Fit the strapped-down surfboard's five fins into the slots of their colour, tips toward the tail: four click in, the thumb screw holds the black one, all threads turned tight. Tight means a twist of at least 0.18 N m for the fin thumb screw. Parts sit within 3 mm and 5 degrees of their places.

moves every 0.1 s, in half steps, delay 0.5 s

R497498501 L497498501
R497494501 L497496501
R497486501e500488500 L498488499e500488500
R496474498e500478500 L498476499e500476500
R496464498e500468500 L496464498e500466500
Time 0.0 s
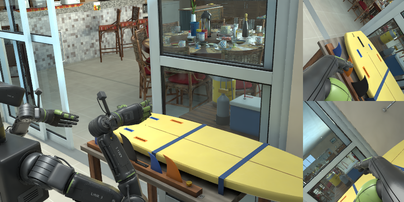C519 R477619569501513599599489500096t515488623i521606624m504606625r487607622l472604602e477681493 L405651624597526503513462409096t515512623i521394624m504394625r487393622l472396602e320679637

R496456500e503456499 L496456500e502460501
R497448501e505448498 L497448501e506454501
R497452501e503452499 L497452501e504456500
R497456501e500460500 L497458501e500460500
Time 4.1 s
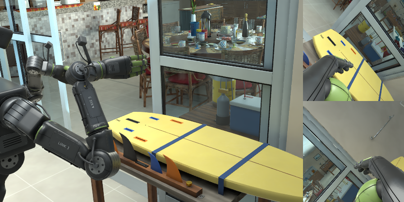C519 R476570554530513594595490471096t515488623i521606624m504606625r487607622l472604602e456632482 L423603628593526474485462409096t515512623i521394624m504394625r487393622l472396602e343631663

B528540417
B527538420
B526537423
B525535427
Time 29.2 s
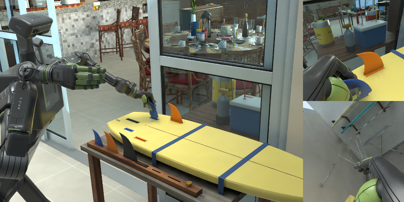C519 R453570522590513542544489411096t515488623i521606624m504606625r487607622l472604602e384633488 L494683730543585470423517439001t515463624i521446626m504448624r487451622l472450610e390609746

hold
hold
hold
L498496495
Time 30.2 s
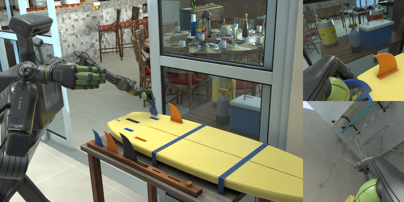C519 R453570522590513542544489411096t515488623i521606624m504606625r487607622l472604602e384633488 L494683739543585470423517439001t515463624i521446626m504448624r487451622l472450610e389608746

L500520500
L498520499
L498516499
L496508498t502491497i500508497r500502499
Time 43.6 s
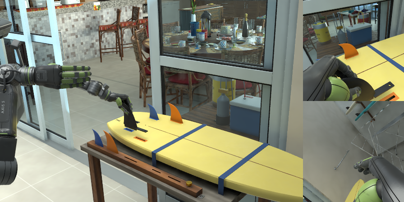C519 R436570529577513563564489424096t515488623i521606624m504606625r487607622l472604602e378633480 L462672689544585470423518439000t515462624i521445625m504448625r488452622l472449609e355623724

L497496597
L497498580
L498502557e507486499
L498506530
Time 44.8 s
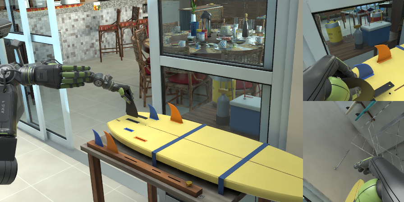C519 R436570529577513563564489424096t515488623i521606624m504606625r487607622l472604602e378633480 L462673735544585470423518439000t515462624i521445625m504448625r488452622l472449609e348614728

L498498495
L498496495
hold
hold
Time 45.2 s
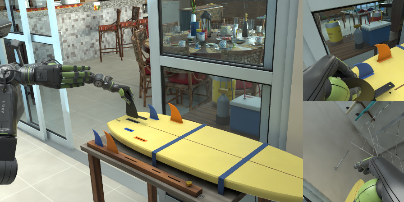C519 R436570529577513563564489424096t515488623i521606624m504606625r487607622l472604602e378633480 L461674735544585470423518439000t515462624i521445625m504448625r488452622l472449609e349614728

L498506499499504497500
L498516499497506496500
L497522501
L498520499
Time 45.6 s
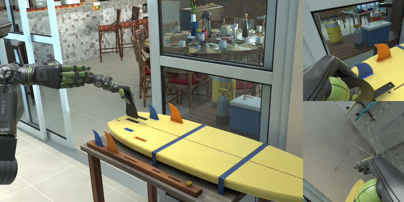C519 R436570529577513563564489424096t515488623i521606624m504606625r487607622l472604602e378633480 L462674734544585470423518439000t515462624i521445625m504448625r488452622l472449609e349615728

L498518499
L498516499
L498508499
L498500499
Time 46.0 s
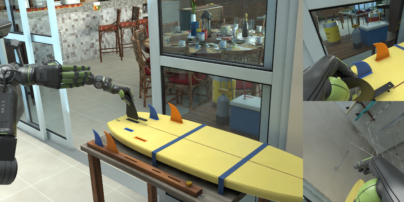C519 R436570529577513563564489424096t515488623i521606624m504606625r487607622l472604602e378633480 L462677734544584468422518441000t515462624i521445625m504448625r488452622l472449609e349615727

hold
hold
L498498499
L498504499
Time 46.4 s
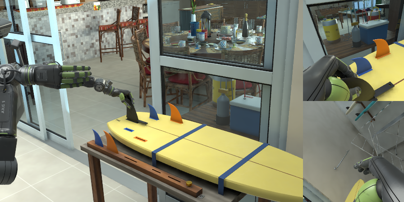C519 R436570529577513563564489424096t515488623i521606624m504606625r487607622l472604602e378633480 L462681734544584468422518441000t515462624i521445625m504448625r488452622l472449609e351617727

L499508497
L497508496
L496508498
L498508499
L498510499
L498496499
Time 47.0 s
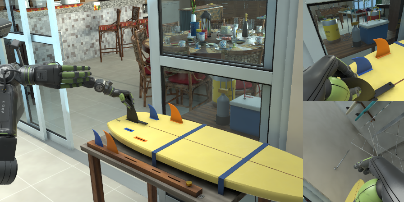C519 R436570529577513563564489424096t515488623i521606624m504606625r487607622l472604602e378633480 L462682735544584468422518440000t515462624i521445625m504448625r488452622l472449609e351618726

hold
hold
L498498499
Lt499488496m501504498r500501499
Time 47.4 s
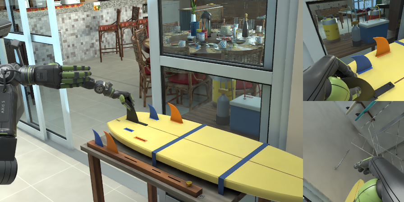C519 R436570529577513563564489424096t515488623i521606624m504606625r487607622l472604602e378633480 L462684734545584468422519440000t516462624i521445625m504448625r488452622l472449609e351619726

hold
Lt499490497i499507498m500503499
Lt500496499i500502499m500501499r500501500
Lt500501500i500499500m499499500r500499500l500499500
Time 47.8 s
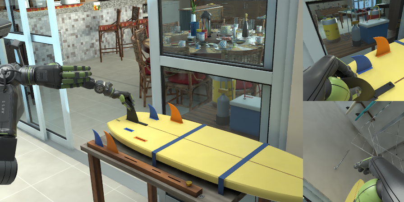C519 R437570529577514563564489424096t515488623i521606624m504606625r487607622l472604602e378633480 L462684735544584468422518441000t516462624i521445625m504448625r488452622l472449609e351618726

Lt500503500i500497500m500497500r500497500l500497500
Lt500505500i500495500m500495500r500495500l499495500
Lt500512500i500488500m500486500r500485501l499486500
Lt500509500i500491500r500487500l501489500
Lt500505500l501490500
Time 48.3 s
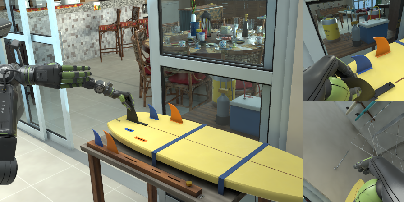C519 R436570529577513563564489424096t515488623i521606624m504606625r487607622l472604602e378633480 L462684735544584468422518441001t516463624i521445626m504448625r488452622l472449609e351618726

Lr500493500l501493500
hold
L499496497t499500500
L501480494r500499500
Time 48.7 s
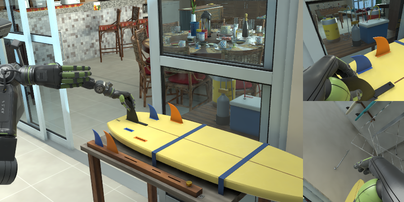C519 R436570529577513563564489424096t515488623i521606624m504606625r487607622l472604602e378633480 L462684734544584468422518441018t516470624i521436626m504439625r488442622l471440609e351618726

L505460489
L510436485
L513422480
L504426471
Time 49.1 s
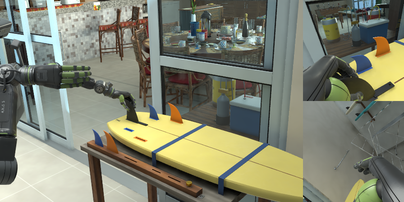C519 R436570529577513563564489424096t515488623i521606624m504606625r487607622l472604602e378633480 L462684734544584468422518441025t516473624i521433626m504433625r488433622l472431609e351618726

L488446462
L465480450
L445510440
L432528431498500499500
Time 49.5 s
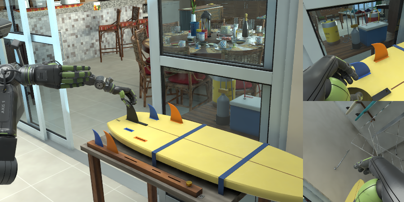C519 R436570529577513563564489424096t515488623i521606624m504606625r487607622l472604602e378633480 L464674732544584468422518440025t515473624i521433626m504433625r488433622l472431609e350616727

L427530427
L424534425498500499500
L424534425498498499500
L426534426
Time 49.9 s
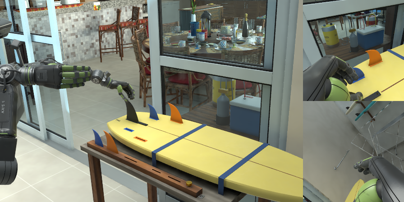C519 R436570529577513563564489424096t515488623i521606624m504606625r487607622l472604602e378633480 L460666723544584468422519440025t515473624i521433626m504433625r488433622l472431609e345613729

L427532427498500499500
L426532429496500498500
L426536429
L432544436498500499500
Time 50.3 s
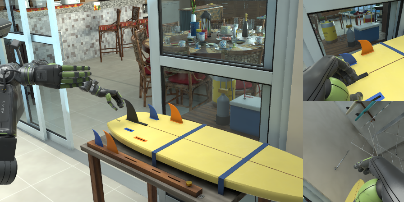C519 R436570529577513563564489424096t515488623i521606624m504606625r487607622l472604602e378633480 L444673708545583468422518440025t515473624i521433626m504433625r488433622l472431609e334615731

L442552446e505522496
L459564466e512526495
L476568485
L487564498500500500500
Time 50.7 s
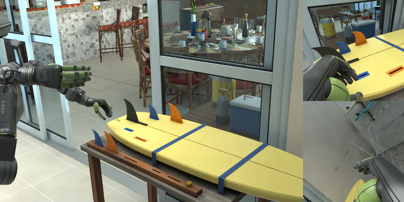C519 R436570529577513563564489424096t515488623i521606624m504606625r487607622l472604602e378633480 L428681693546582467423518439025t515473624i521433626m504433625r488433622l472431609e328616731

L493550501
L496528503
hold
hold
